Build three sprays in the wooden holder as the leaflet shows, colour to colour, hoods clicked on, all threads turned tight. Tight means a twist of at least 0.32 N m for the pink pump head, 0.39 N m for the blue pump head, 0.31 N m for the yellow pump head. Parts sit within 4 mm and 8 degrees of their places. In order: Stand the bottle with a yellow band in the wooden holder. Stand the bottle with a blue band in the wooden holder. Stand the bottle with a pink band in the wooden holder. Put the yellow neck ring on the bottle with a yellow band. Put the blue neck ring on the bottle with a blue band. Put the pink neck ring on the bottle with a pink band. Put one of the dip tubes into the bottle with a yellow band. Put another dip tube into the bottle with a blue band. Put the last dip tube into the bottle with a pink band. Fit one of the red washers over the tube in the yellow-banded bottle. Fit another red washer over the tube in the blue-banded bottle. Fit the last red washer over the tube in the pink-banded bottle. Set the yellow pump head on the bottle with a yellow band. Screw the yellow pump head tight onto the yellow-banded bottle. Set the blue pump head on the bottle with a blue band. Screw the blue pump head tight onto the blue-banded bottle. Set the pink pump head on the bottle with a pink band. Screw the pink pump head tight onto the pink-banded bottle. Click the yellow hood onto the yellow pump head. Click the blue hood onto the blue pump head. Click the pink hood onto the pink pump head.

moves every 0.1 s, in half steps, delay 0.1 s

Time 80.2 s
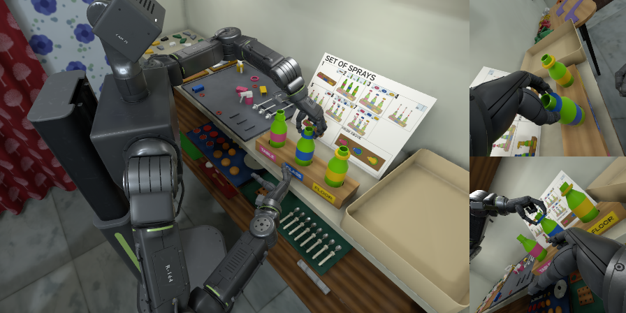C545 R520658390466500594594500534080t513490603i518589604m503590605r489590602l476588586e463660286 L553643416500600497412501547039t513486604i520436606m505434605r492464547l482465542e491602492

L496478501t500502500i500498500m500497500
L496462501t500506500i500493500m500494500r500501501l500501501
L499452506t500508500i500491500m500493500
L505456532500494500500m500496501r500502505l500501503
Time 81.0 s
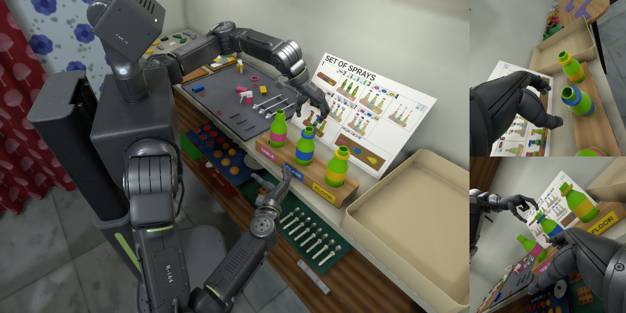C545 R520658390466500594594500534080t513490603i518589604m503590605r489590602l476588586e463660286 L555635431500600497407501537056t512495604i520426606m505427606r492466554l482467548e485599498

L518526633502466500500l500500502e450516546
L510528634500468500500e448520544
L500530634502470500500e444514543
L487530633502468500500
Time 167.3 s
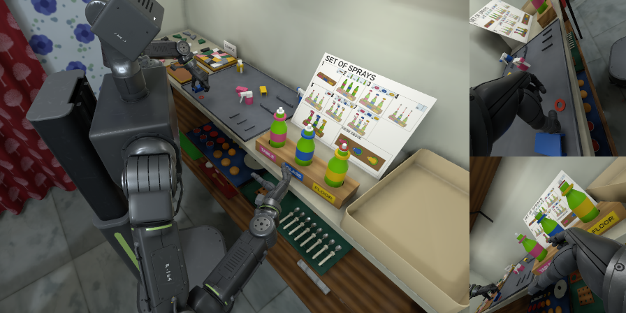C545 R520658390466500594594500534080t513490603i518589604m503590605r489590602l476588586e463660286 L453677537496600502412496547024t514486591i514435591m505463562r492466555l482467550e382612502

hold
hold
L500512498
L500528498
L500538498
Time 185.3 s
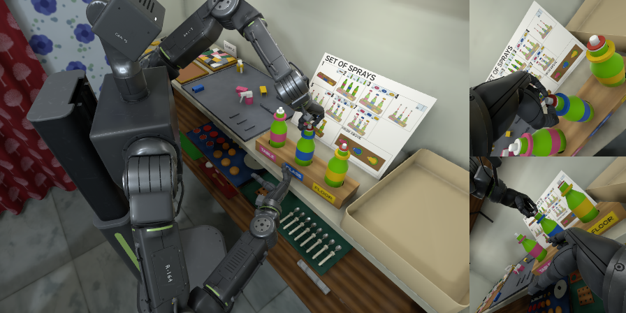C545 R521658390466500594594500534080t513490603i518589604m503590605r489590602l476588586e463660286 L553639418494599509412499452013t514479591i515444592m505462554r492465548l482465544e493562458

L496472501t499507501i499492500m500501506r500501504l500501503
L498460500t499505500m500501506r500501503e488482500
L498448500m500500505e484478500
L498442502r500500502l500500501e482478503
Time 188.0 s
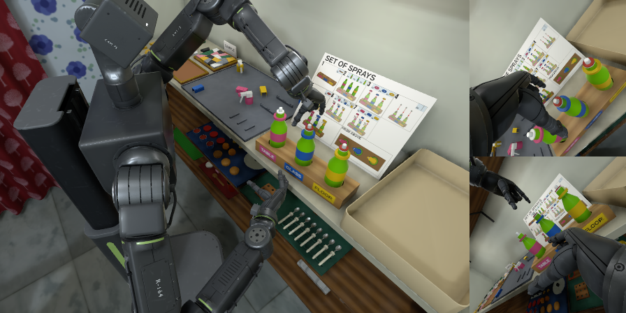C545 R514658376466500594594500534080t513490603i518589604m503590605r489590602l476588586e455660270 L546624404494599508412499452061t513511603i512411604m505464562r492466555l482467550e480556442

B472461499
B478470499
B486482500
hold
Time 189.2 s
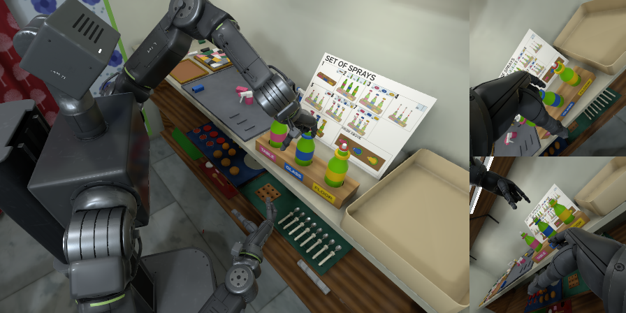C545 R506658358466500594594500534080t513490603i518589604m503590605r489590602l476588586e448660255 L538624386494599509412499452061t513511603i512411604m505464562r492466555l482467550e473556427

hold
hold
hold
hold
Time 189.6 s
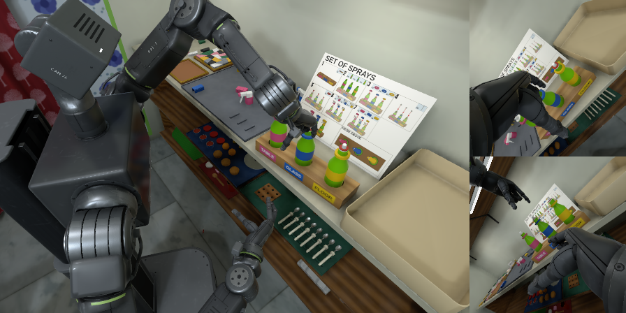C545 R506658358466500594594500534080t513490603i518589604m503590605r489590602l476588586e448660255 L538624386494599509412499452061t513511603i512411604m505464562r492466555l482467550e473556427

hold
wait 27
L485508522498508500500t500491502i500509502
L473520547498516498500t500486502i500515502
L458532573496524499500t500484501i500516501
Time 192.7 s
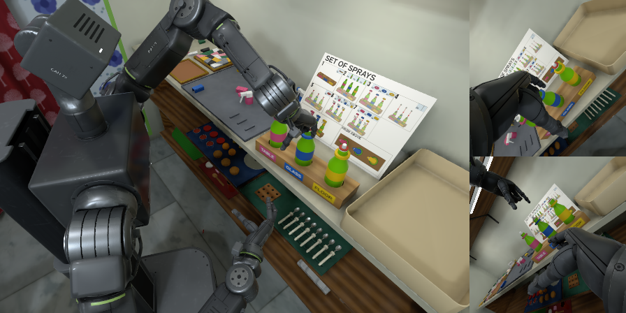C545 R506658358466500594594500534080t513490603i518589604m503590605r489590602l476588586e448660255 L537625387494599509411499454054t513506604i512416605m505464562r492466555l482467550e472556431

L446540589496530499500t500489500i500511500e453508606
L438548598494534499500t500491500i500510500e446528627
L432554599494536499500t500489500i500511500e438554643
L428558598494538501500t500497500i500502500e432588654
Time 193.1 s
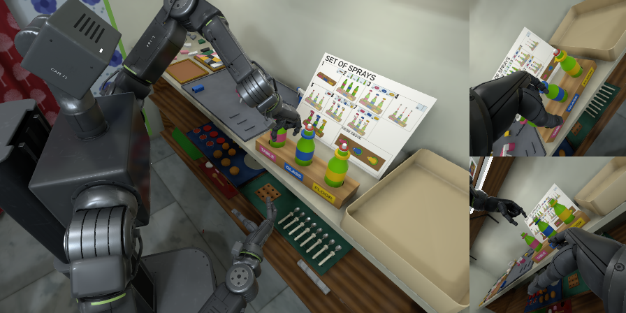C545 R506658358466500594594500534080t513490603i518589604m503590605r489590602l476588586e448660255 L528632403497600507404499471030t513491605i512433606m505464562r492466555l482467550e463560453

L425560594494538501500t500493499i501506499m500500498r500500498l500500498e420616653
L423562592494538501500t500499500i500503500m500500501r500501500l501500500e402630642
L420562591496536499500t500496500m500500501r500500501e382634621
L420564587496536499500t500499500i500501500m500500501l500500501e365630597
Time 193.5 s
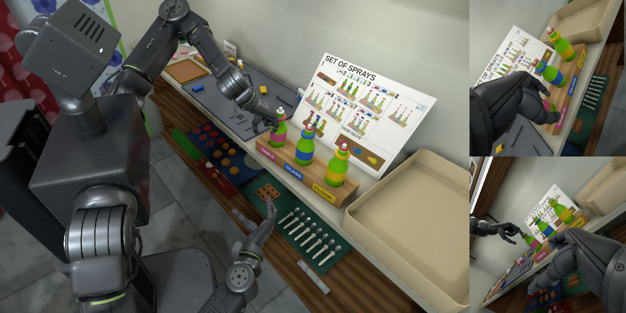C545 R506658358466500594594500534080t513490603i518589604m503590605r489590602l476588586e448660255 L515643420499600503400499495021t513485605i513439605m505464562r492466555l482467549e446582479

L417566581496534499500t500492499i501507499m500500498r500500499l500500499e355624570
L417568579496528499500t500499500i500502500m500499500r499500500l499500500e351612544
L414570575496520501500t500499500i500499500m500500501l500500501e350596522
L412572574498510500500m500500501r500500501l500500501e353578504
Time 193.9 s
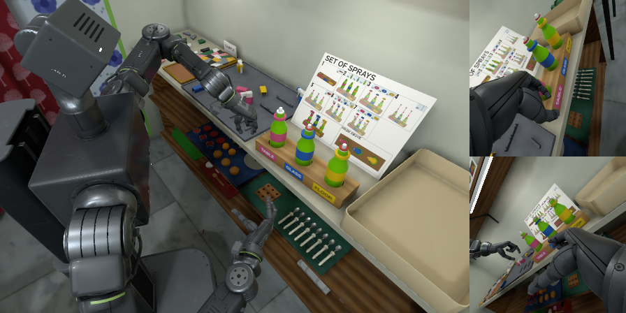C545 R506658358466500594594500534080t513490603i518589604m503590605r489590602l476588586e448660255 L501655434500600500401500515015t513481604i513442605m505463562r491466555l482467550e419602489

L411572570500502500500
L410572564500496500500
L410574562e376534466
L408576558500494502500
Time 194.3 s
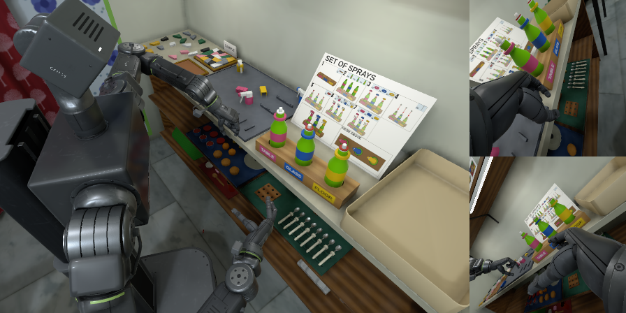C545 R506658358466500594594500534080t513490603i518589604m503590605r489590602l476588586e448660255 L485668446501600499401501516017t513481604i513440605m505464562r492466556l482467550e394613485

L407576556
L407576552502494502500
L404576551
L404578549500494500500e427486456
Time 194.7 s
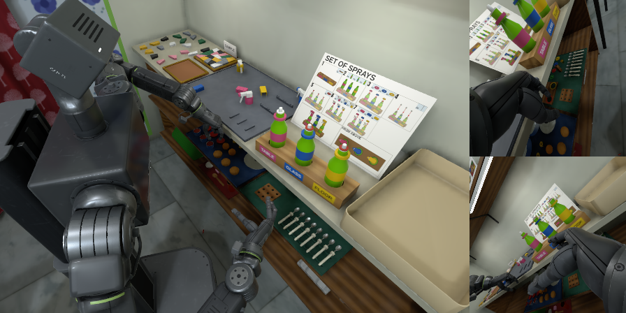C545 R506658358466500594594500534080t513490603i518589604m503590605r489590602l476588586e448660255 L469682456500600500401501514017t513481604i513440605m505464562r492466556l482467550e377613477

L404578547500494500500e444484462
L403580543500494502500e459480472
L403580541
L407576538500496502500
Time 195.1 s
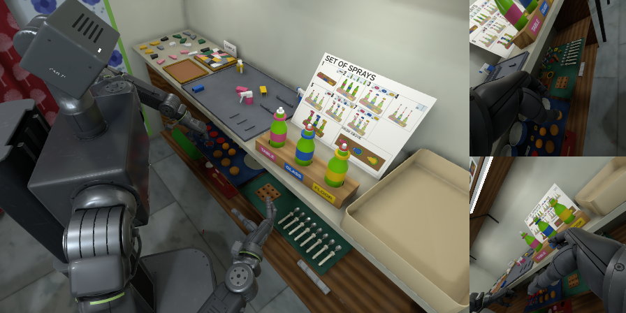C545 R506658358466500594594500534080t513490603i518589604m503590605r489590602l476588586e448660255 L452696465500600500401501510017t513482604i513440605m505464562r492466556l482467550e369609472

L412572535500496500500
L425560529502496500500
L441546523
L466526513502498502500
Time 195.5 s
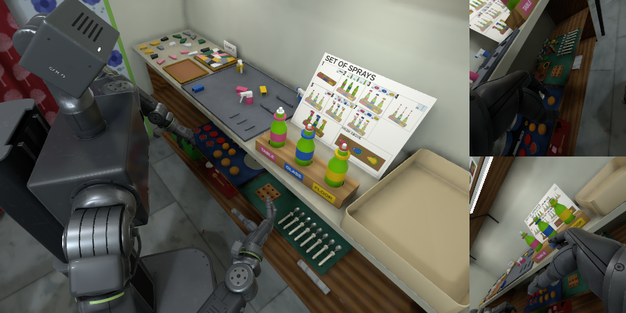C545 R506658358466500594594500534080t513490603i518589604m503590605r489590602l476588586e448660255 L438709471501600500400501508017t513482604i513440605m505464562r492466556l482467550e371605473

hold
L496502503
hold
hold
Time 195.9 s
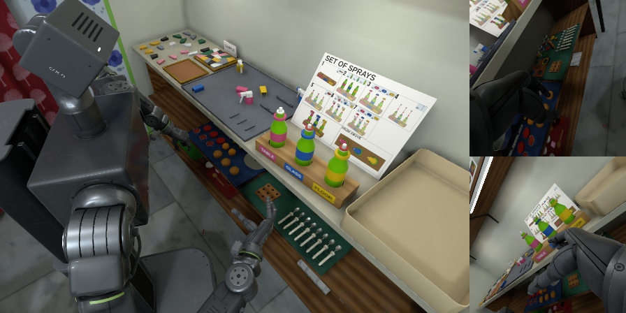C545 R506658358466500594594500534080t513490603i518589604m503590605r489590602l476588586e448660255 L434711472500600500400500508017t513482604i513440605m505464562r492466556l482467550e371606473

hold
R500502498 L500502498
R500508498e502510500 L500508498e505506503
R500516498e502518498 L500516498e505514503
R500526500e502526498 L500524498e502522502
R500532500e502532500 L500530500e500532500
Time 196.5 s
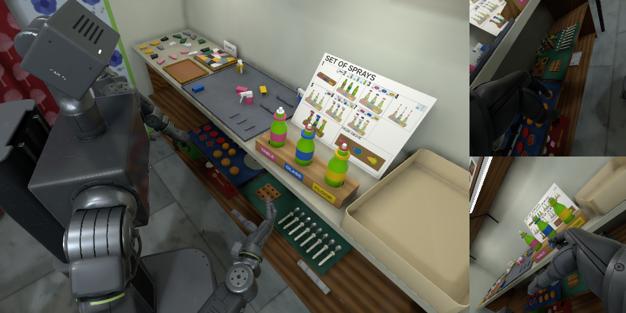C545 R506660358466500594594500534080t513490603i518589604m503590605r489590602l476588586e448663255 L434713472500600500400500507017t513482604i513440605m505464562r492466556l482467550e371608474

R500540498e500540500 L500538500e500540500
R500546498e498548500 L500546500e500548500
R500554498e496554503 L500554498e500556500
R500560500e495558505 L500560498e500562500
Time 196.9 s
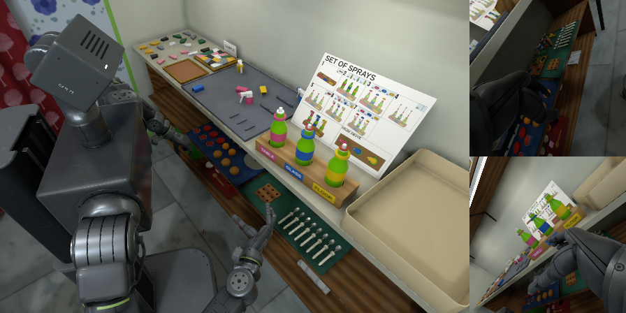C545 R506667358466500594594500534080t513490603i518589604m503590605r489590602l476588586e448671255 L434721472500600500400500508017t513482604i513440605m505464562r492466556l482467550e371616474

R498560500e497556505 L500558498e500560500
R498556498e496554503 L500556498e500556500
R500552498e500550500 L500550498e500552500
R500548498e500550500 L500548500e500550500
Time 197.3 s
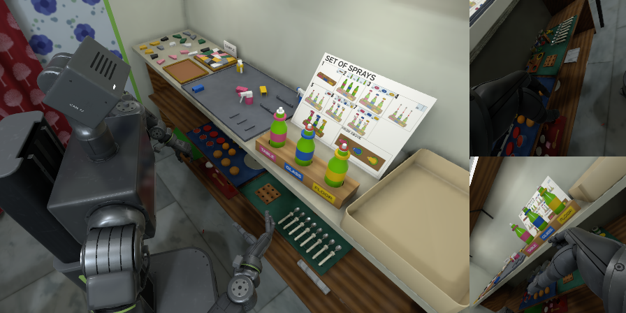C545 R506678358466500594594500534080t513490603i518589604m503590605r489590602l476588586e447681256 L434731472500600500400500508017t513482604i513440605m505464562r492466556l482467550e372626474

R500548498e502550500 L500548500e500550500
R500550498e500550500 L500550500e500550500
R500548500e502548500 L500548498e500550500
R500550500e500550502 L500548498e500550500
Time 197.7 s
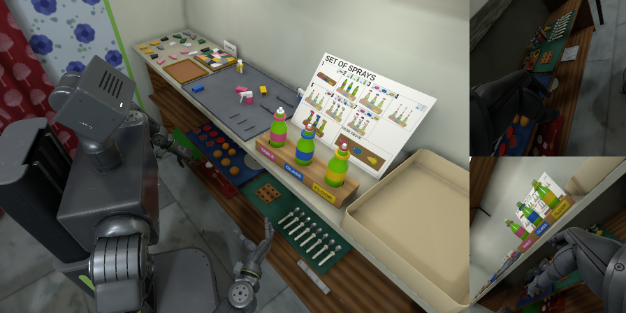C545 R506687358466500594594500534080t513490603i518589604m503590605r489590602l476588586e447690256 L434740472500600500400500508017t513482604i513440605m505464562r492466556l482467550e372635474

R500548500e500550500 L500548498e500548500
R500548498e500548498 L500548500e500548500
R500546498e502548498 L500546500e500548500
R500550498e500550500 L500550500e500550500
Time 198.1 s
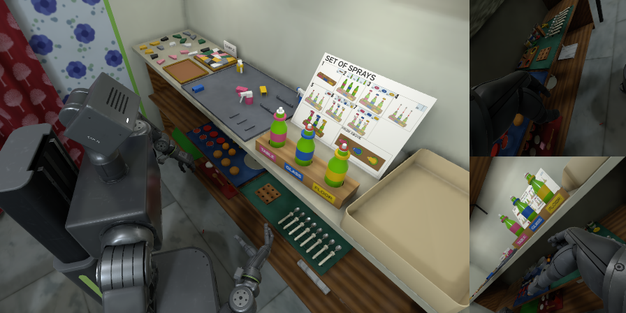C545 R506695358466500594594500534080t513490603i518589604m503590605r489590602l476588586e447698256 L434749472500600500400500508017t513482604i513440605m505464562r492466556l482467550e372644474

R500550498e500550500 L500550498e500550500
R498550498e500550500 L500548498e500550500
R498552500e500552500 L500550500e500552500
R500552500e500552500 L500550500e498552498
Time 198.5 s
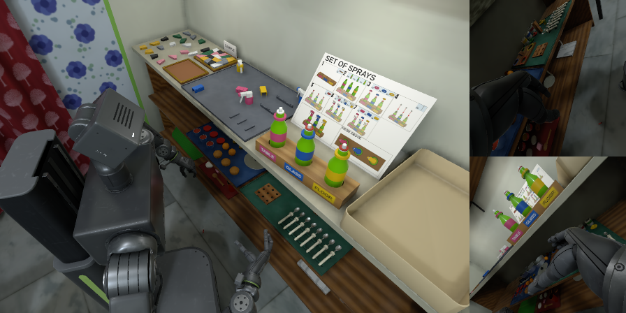C545 R506704358466500594594500534080t513490603i518589604m503590605r489590602l476588586e447707256 L434758472500600500400500508017t513482604i513440605m505464562r492466556l482467550e372653474

R500550500e500550500 L500550500e498552498
R500548498e500548500 L498548498e500550500
R500548498e500548500 L498548498e500548500
R500548498e500548500 L500548498e500548500
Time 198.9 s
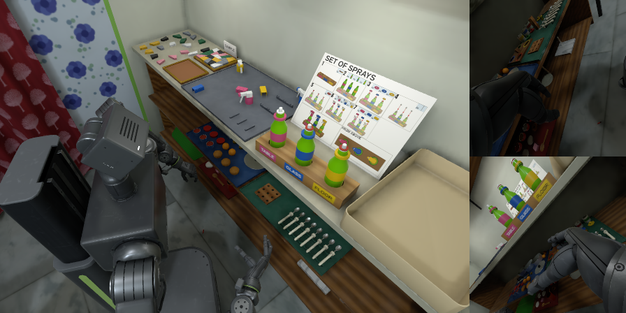C545 R506713358466500594594500534080t513490603i518589604m503590605r489590602l476588586e447716256 L434767472500600500400500508017t513482604i513440605m505464562r492466556l482467550e372662474

R500546500e500548500 L500546500e500548500
R500546500e500548500 L500546500e500548500
R500546500e502548498 L500546500e500546500
R500550498e500550498 L500548500e500550500
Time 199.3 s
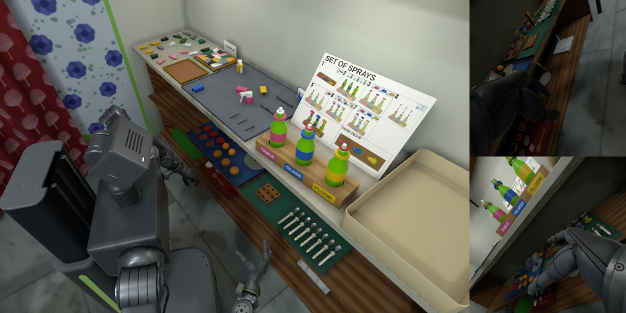C545 R506722358466500594594500534080t513490603i518589604m503590605r489590602l476588586e447725256 L434775472500600500400500508017t513482604i513440605m505464562r492466556l482467550e372670474

R500552498e500550500 L500550500e500552500
R500548498e500550500 L500548498e500550500
R500550500e498552500 L500550498e500550500
R498550500e500552500 L500550498e502550502
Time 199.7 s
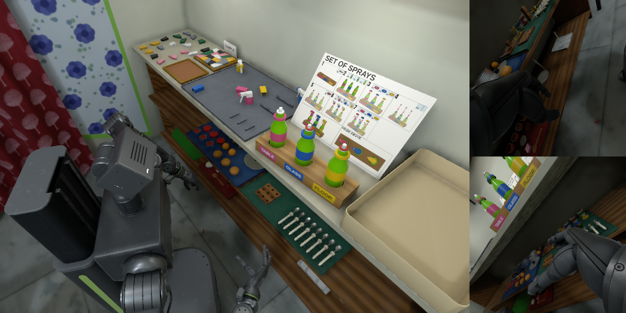C545 R506731358466500594594500534080t513490603i518589604m503590605r489590602l476588586e447734256 L434784472500600500400500508017t513482604i513440605m505464562r492466556l482467550e372679474

R500554500e500552500 L500552500e502552502
R500550498e500550498 L500550500e500550500
R500548498e502550498 L500548500e498550498
R500552498e500552500 L500552500e498554498
